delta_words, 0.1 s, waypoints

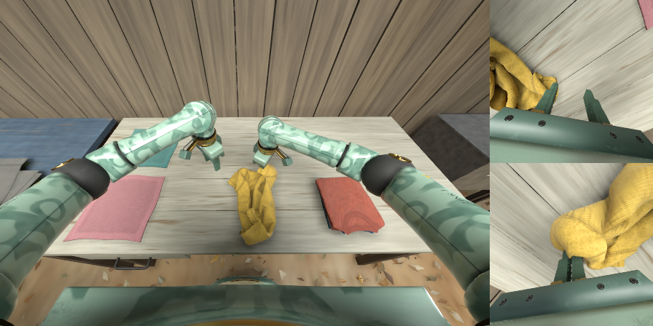R 74 527 401, -2 99 15, -54 12 -84, 4. L -120 474 371, 0 100 4, -68 -3 74, 50. Base. Head 0 52. Camera 1381, 0 79 61, 100 0 0

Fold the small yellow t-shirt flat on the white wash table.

R right 10 up 3 near 3 ccw 14 tipright 2 close 4 L right 8 down 7 ccw 12 B499500500 E502498
